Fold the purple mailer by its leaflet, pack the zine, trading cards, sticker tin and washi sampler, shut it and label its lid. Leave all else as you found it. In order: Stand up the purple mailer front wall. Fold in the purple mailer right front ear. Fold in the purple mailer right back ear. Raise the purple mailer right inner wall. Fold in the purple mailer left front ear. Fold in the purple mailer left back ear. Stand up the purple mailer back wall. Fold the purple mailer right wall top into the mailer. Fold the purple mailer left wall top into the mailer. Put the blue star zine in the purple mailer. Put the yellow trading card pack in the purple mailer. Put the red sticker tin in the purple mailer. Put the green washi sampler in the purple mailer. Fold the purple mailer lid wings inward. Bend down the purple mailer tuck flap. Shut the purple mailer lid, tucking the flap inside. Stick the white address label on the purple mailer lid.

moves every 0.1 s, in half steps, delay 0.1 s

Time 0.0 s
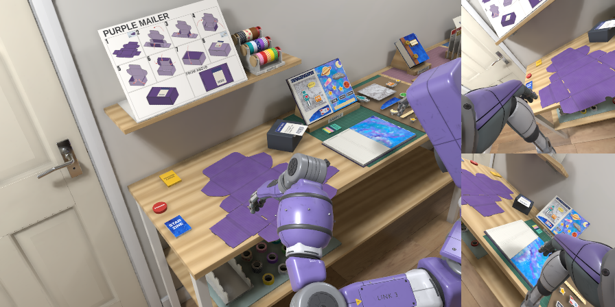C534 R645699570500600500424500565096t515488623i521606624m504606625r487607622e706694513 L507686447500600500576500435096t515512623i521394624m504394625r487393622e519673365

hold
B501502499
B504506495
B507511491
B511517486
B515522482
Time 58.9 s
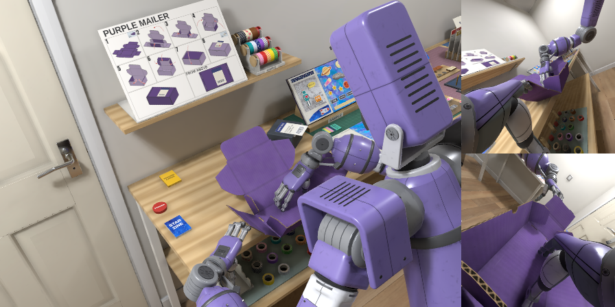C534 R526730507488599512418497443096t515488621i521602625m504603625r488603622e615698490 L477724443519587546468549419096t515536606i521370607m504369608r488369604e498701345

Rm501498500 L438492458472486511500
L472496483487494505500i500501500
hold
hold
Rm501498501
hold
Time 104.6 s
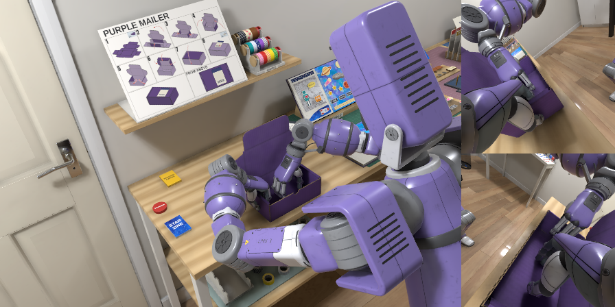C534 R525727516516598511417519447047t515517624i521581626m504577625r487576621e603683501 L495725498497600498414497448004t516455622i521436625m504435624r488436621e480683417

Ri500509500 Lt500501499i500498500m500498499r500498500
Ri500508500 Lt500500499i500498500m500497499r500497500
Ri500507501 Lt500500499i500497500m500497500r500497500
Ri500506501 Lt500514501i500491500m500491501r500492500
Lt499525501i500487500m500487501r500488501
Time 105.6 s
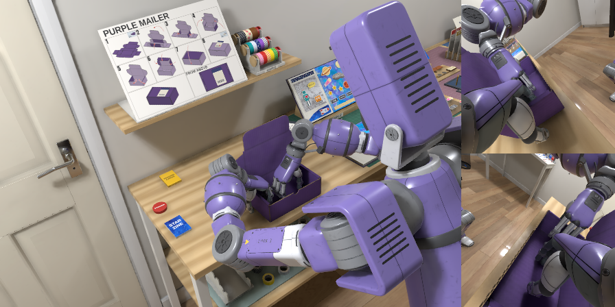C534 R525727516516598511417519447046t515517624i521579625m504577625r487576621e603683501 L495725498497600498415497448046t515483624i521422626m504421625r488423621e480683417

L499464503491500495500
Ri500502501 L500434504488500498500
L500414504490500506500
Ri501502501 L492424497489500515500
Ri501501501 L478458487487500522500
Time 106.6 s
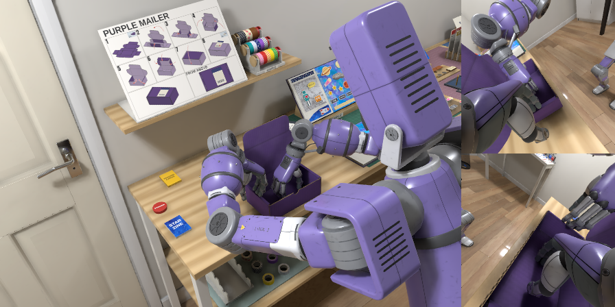C534 R525727516516598511417519447045t515517624i521578626m504577625r487576621e603683500 L491709495486598485417480449043t515482624i521425625m504424625r488423621e477673422

Ri501500499 L498534501
Ri501499499 L495536498i500495501
Ri501498500 Lm499495502
L492526497495500504500i500492502m499494503
Ri501497500 L492514497i500491502m499493503
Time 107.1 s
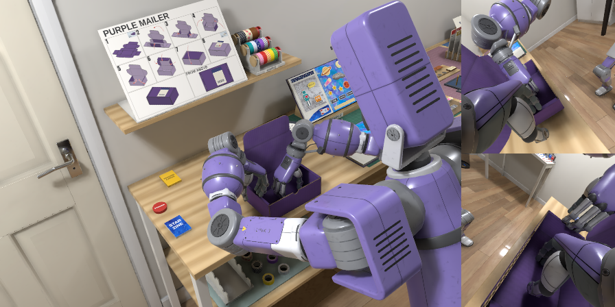C534 R525727516516598511417519448046t515517624i521579625m504577625r487576621e603683500 L492710496487598487416482448039t515482624i521429624m504428623r488423621e478674422

L493508498i500490502m499493503
Ri501497500 Lm499494503
Li500492501
Ri501497501 L498512501
Li500499500
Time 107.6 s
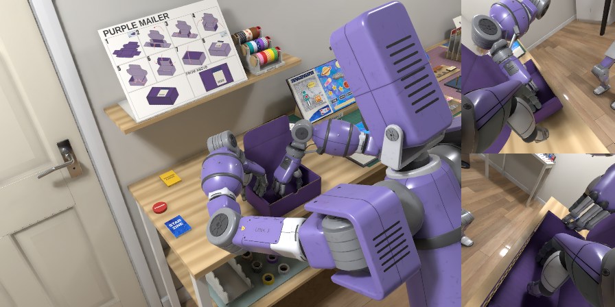C534 R525728516516598511417519447045t515517624i521577625m504577625r487576621e603683500 L491709495486598486416481449045t515482624i521421626m504424625r488423621e478674422

R508506503 L493494492499490503500t500506500i500499499m500488502r500494500
R508492503i500497500 L482462477501474502500t500512500i500494499m500480501r500488500e473488463
R496458501i500497500 L476448462504458500500t500516500i500488500m500477500r500484500
R474410499i500499500 L473464453509446501500t500518500i500485500m500485498r500485500
R492396507500500500500i500501500 L472496446508440499500t501518499i500487500m500489499r500486500
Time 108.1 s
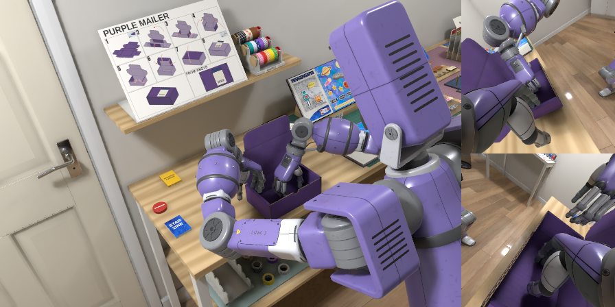C534 R525724517517598511417521447044t515517624i521574626m504577625r487576621e603681501 L488703491487598485426481435069t514493625i521412626m504405627r488412621e473672415

R545410527499502503500i500502500 L470510445508438499500t501515498i500486498m500492499r500485499
R594442549498506505500e583478525 L473518448509440501500
R615464564495508509500 L476520449509440501500
R616482571493508509500 L475522447508440499500
R611496575493508509500 L473524448508440499500
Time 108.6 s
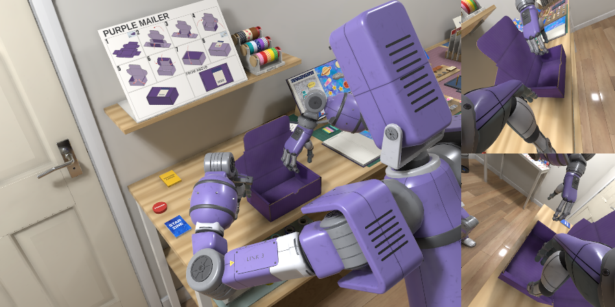C534 R539704525514599509415517450044t515517624i522576626m504577625r487576621e614674507 L481705478494599489471488405096t516513623i521393624m504393625r487392621e467677391

R610504577493510509500 L475524447509438501500
R612502576494510511500 L476520449509440501500
R610494577494510511500 L476520449509440501500
R610486584494510511500 L474520450509438501500
R581486565497508508500 L475518452508438499500
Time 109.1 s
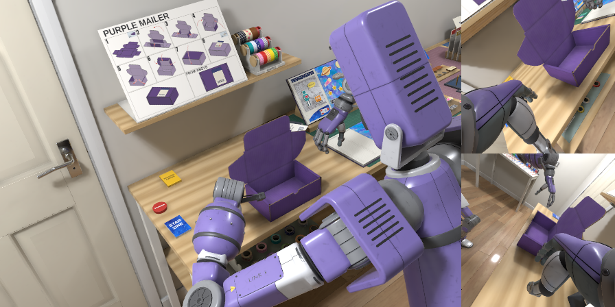C534 R568703545504600502410505457044t515517624i522576626m504577625r487576621e633671506 L475710464498600496526496404096t516514623i521393624m504392625r487392621e467677371

R538494532 L476518456508440499500
R507500508 L481514467506454500500
L489508483504476500500
R498500501500500500500
hold
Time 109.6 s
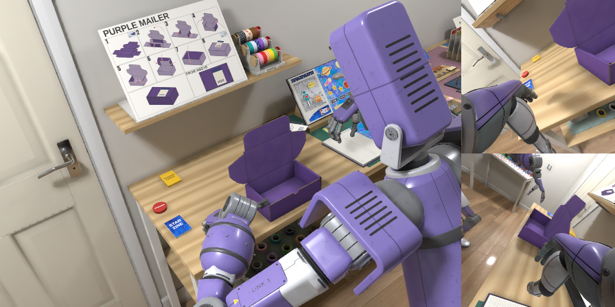C534 R578701553500600500408501460044t515517624i522576626m504577625r487576621e636669506 L469714455499600502564502424096t516514623i521393624m504392625r487392621e469677361

hold
R499500498
hold
B506503498
B516510496
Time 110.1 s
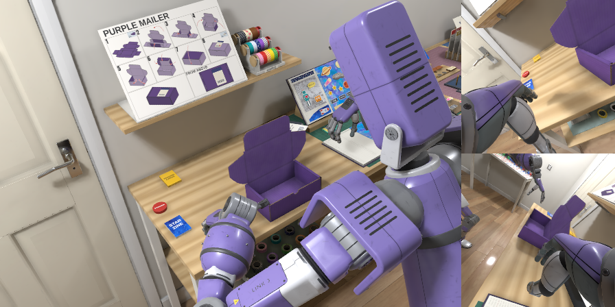C534 R578701553500600500408500460044t515517624i522576626m504577625r487576621e636669506 L469714455499600502565502424096t516514623i521393624m504392625r487392621e469678361

B529517492
B539524489
B548528487
L498502501 B553531486
B555532485
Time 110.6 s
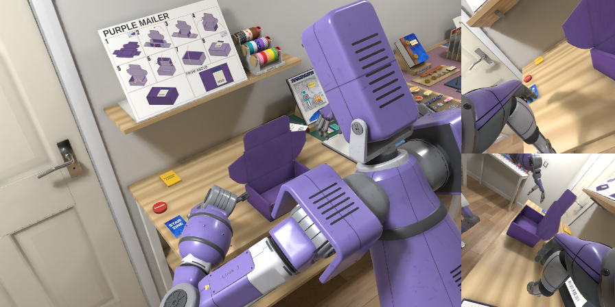C534 R566701561500600500407500463044t515517624i522576626m504577625r487576621e623669513 L455714466499600502562502422096t516514623i521393624m504392625r487392621e452678373

B554532485
B552531486
B546527487
B538522489
B527516493
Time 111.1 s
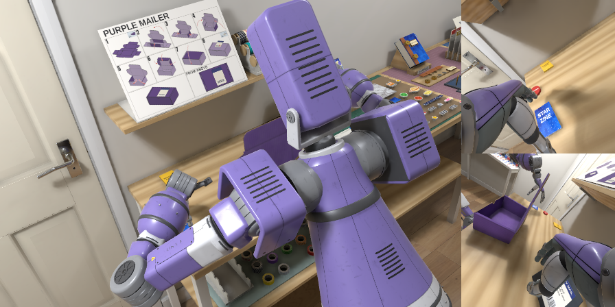C534 R546701577500600500405500468044t515517624i522576626m504577625r487576621e600669525 L430714488499600502558502419096t516514623i521393624m504392625r487392621e423677395

B515509496
hold
hold
hold
hold
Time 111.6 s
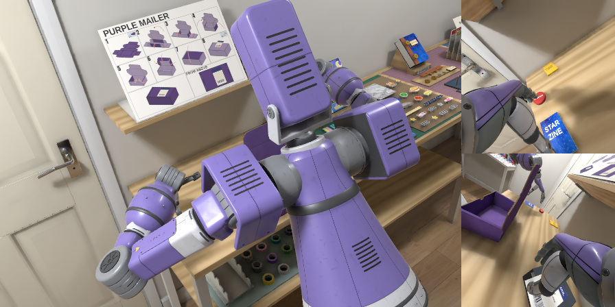C534 R542701581500600500405500469044t515517624i522576626m504577625r487576621e595669529 L424714494499600502557502418096t516514623i521393624m504392625r487392621e415677401

hold
hold
hold
L508528488
L513554478498500501500
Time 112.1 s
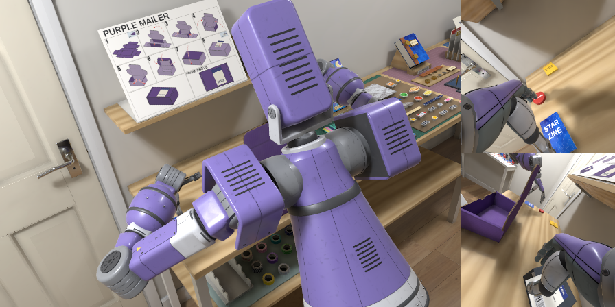C534 R542701581500600500405500469044t515517624i522576626m504577625r487576621e595669529 L424714494499600502557502418096t516514623i521393624m504392625r487392621e415677401

L510544481
hold
L500502500
hold
hold
Lr500501501
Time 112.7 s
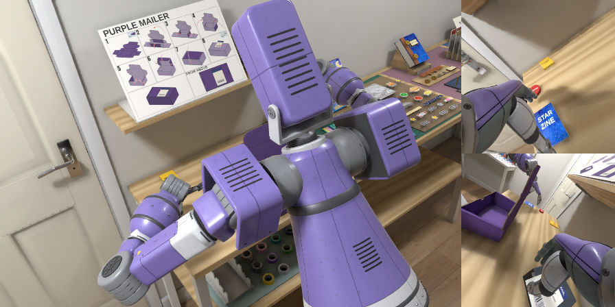C534 R542701581500600500405500469044t515517624i522576626m504577625r487576621e595669529 L426721491499600501557502418096t516514623i521393624m504392625r487392621e416679398

Li501501500m501500500r500522502
Lt500499500i502501500m502501500r501554487
Li503501500m502501500r502563457
Lm502501500r502541447
Lr502513461
Lr501501488
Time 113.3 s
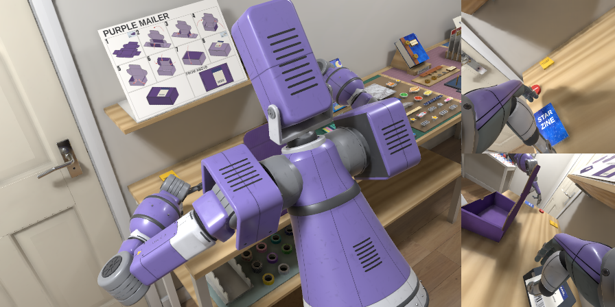C534 R542701581500600500405500469044t515517624i522576626m504577625r487576621e595669529 L426721491499600501557502418096t516513623i524394624m506393625r489459582e416679398

Lr500500495
hold
hold
hold
hold
hold
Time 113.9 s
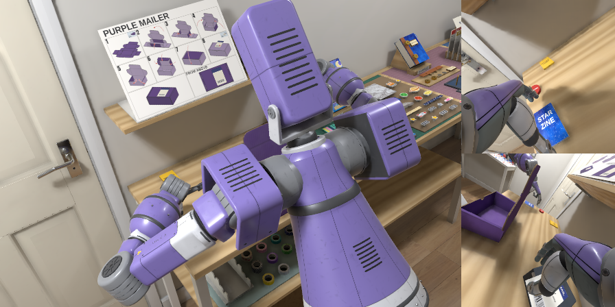C534 R542701581500600500405500469044t515517624i522576626m504577625r487576621e595669529 L426721491499600501557502418096t516513623i524394624m506393625r490460566e416679398

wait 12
L499524498t499497501i500503501m500503500
L500546496t499499501i500501501m500501501
L501544497m500501500
L500528500i500499500
L498512501
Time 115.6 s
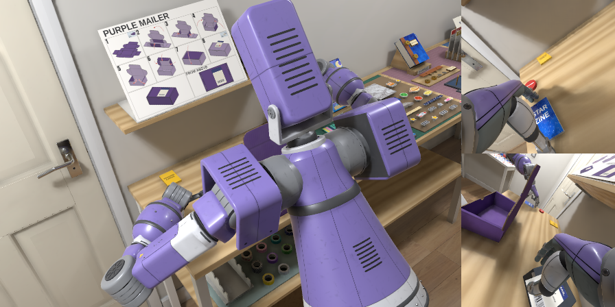C534 R542701581500600500405500469044t515517624i522576626m504577625r487576621e595669529 L426729490499600501557502418096t515512623i524395625m506395625r490460566e418681396

hold
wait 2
Lt500494501i500505501m500506500
hold
Lt501493501i500506500m500506500
Li500505500m500506501
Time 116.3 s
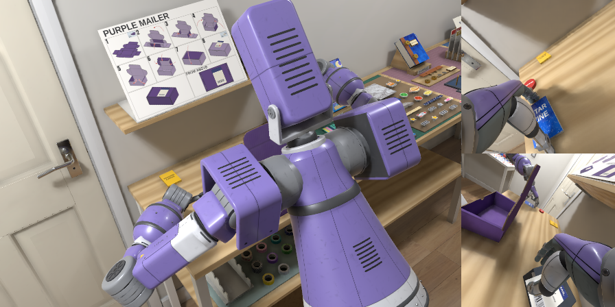C534 R542701581500600500405500469044t515517624i522576626m504577625r487576621e595669529 L426730490499600501557502418093t514508624i524399626m506400625r490460566e418681396

Li500504500m500506500
Lt500499500i500505500m500505500
Li500505500m500500499
L500502500t500504499i500505500m500499500
Lt500496501i500501500m500502500
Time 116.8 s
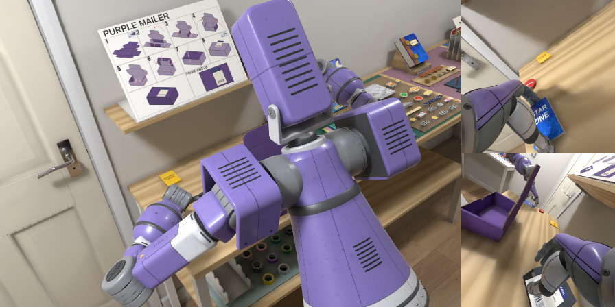C534 R542701581500600500405500469044t515517624i522576626m504577625r487576621e595669529 L426730490499600501557502418084t515505624i524407625m506406625r490460566e418681396

Lt500487502i499502500m500506500r500499498
Lt501479502i499504501m500509500r500500497
Li499508501m500508500
Lt501481502i500509501m500509500r500500497
Lt501482501r500500497
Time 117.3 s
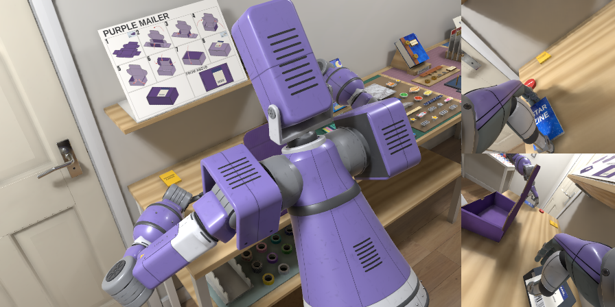C534 R542701581500600500405500469044t515517624i522576626m504577625r487576621e595669529 L426730490499600501557502418080t515503625i523407626m506407625r490460563e418681396

L500500500
L500496500r500499497
L500488500
L500476500
L500464500t500482501i499509500r500499498
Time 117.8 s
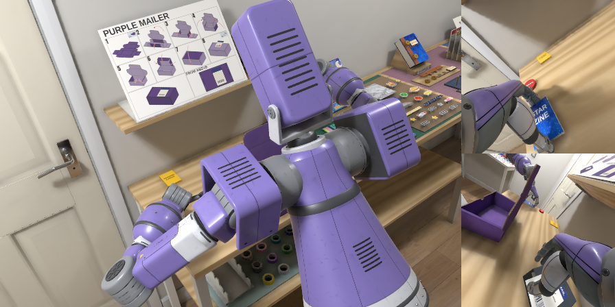C534 R542701581500600500405500469044t515517624i522576626m504577625r487576621e595669529 L426729490499600501557502418080t515502625i524407626m506407625r490459559e418681396

L500452500
L500458500
L500478500r500499498
hold
hold
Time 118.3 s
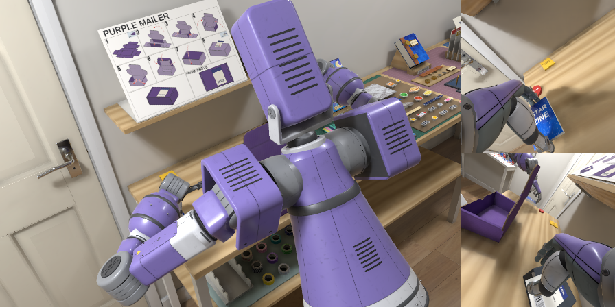C534 R542701581500600500405500469044t515517624i522576626m504577625r487576621e595669529 L426719490499600501557502418080t515502625i524407625m506407625r490458557e416678397

L518466523500524500500
L536430544500548500500
L555412541500558500500
L570410524497560499500
L581412505497560499500
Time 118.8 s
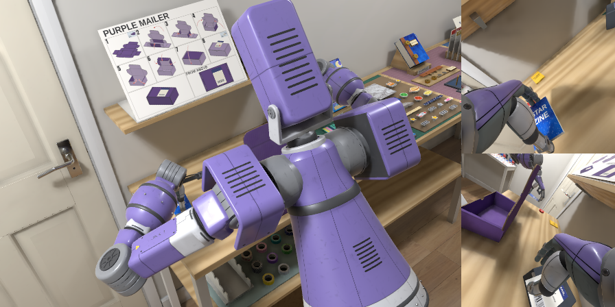C534 R542701581500600500405500469044t515517624i522576626m504577625r487576621e595669529 L433708496499600501533502405080t515502625i524407625m506407625r490457555e414676403

L586416494500560500500
L591424490500560500500
L597428490499560498500
L600438491497560499500
L600448493497560499500
